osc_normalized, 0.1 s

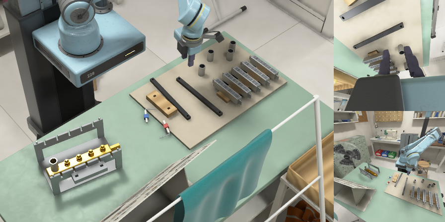R 503 129 130, 0 0 -100, -98 21 0, 30. Camera 1408 -803 1369, -48 45 -75, 66 75 3

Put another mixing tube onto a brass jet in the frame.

[-0.009, 0.123, -0.050, 0.000, 0.000, 0.000, 0.18]
